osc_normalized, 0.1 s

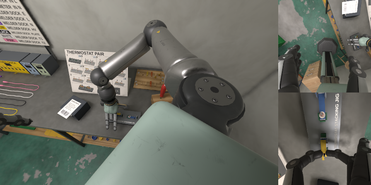R 412 -221 43, 2 -2 -100, -52 85 -3, 6, tips 0 -14 129, 23 94 137, 0 10 130, -23 89 140. L 398 102 403, 0 0 -100, 0 -100 0, 126, tips 0 76 145, 23 -74 147, 0 -74 147, -23 -74 147. Base. Head -52 52. Camera 101 -60 670, 38 -48 -79, -79 -62 0

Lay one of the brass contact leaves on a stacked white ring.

[0.003, 0.000, -0.004, 0.000, 0.000, 0.000, 1.00, 0.000, 0.000, 0.000, 0.000, 0.000, 0.000, 0.000, 0.000, 0.000, 0.000, 0.000, 0.000, 0.000, 0.000, 0.000, 0.000, 0.000, 0.000, -1.00, 0.000, 0.000, 0.000, 0.000, 0.000, 0.000, 0.000, 0.000, 0.000, 0.000, 0.000, 0.000, 0.000, 0.000, 0.000, 0.000, 0.000]
